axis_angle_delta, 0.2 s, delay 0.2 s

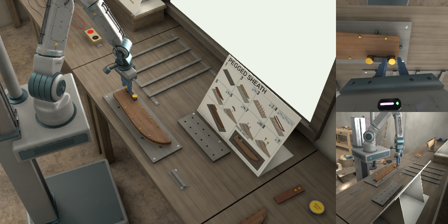R 391 119 868, 0 1 -100, -31 95 1, 29. Base. Camera 106 -1191 2190, 23 62 -75, 94 -35 -1

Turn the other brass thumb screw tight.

position: 0.0 0.0 0.2; rotation: 0.00 0.00 1.00 27.8; gripper: 3.3
base: 0.0 0.0 0.0
